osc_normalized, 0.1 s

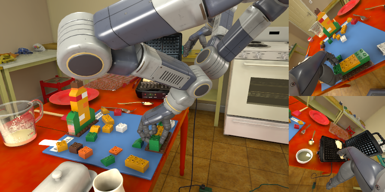R 417 -344 241, 0 0 -100, 100 0 0, 96, tips 15 -12 123, 21 106 124, 4 106 125, -13 107 122, -28 104 102. L 329 120 48, 1 0 -100, -94 -34 -1, 25, tips 14 -26 124, 23 -66 125, 5 -67 124, -11 -43 56, -22 -42 51. Base. Camera -2 584 414, 58 -73 -35, -79 -62 -2

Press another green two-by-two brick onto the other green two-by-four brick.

[0.000, 0.000, 0.000, 0.000, 0.000, 0.000, -1.00, 0.000, 0.000, 0.000, 0.000, 0.000, 0.000, 0.000, 0.000, 0.000, 0.000, 0.000, 0.000, 0.000, 0.000, 0.000, -0.004, -0.006, 0.000, -0.004, -0.010, 0.002, 0.79, 0.000, 0.000, 0.000, 0.000, 0.000, 0.000, 0.000, 0.000, 0.000, 0.000, 0.000, 0.000, 0.000, 0.000, 0.000, 0.000, 0.000, 0.000]
